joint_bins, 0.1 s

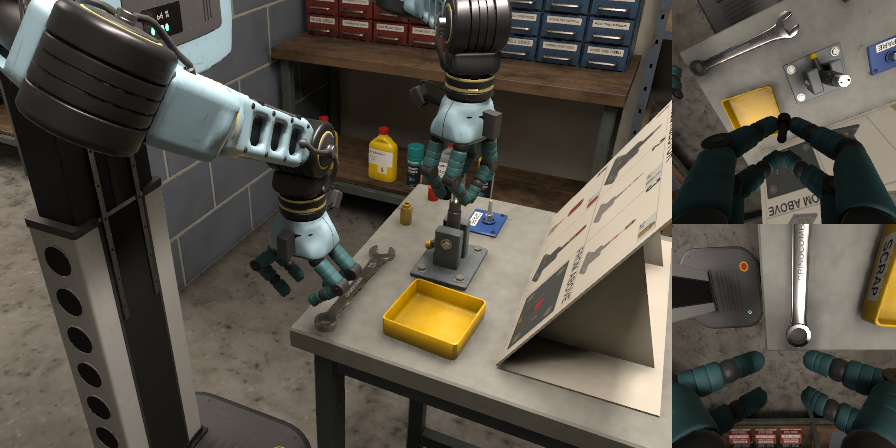R joints 88 29 -122 116 72 -61 93, 344 -86 56, 0 0 -100, 100 -3 0, 29, tips 19 -23 109, 19 23 109, -19 23 109, -19 -23 109. L joints 74 23 -79 85 -105 94 126, 498 64 179, -1 0 -100, 41 91 0, 7, tips 18 11 130, 19 -12 131, -19 -7 128, -19 4 128. Torso joints 808. Base. Camera 682 -688 575, -38 77 -51, 90 43 -1

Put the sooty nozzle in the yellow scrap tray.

128 128 128 128 128 128 128 67 128 128 128 128 128 128 128 128 128 128 128 128 124 117 124 116 124 121 127 0 128 128 128 128 128 129 128 128 128 128 129 129 128 128 128 128
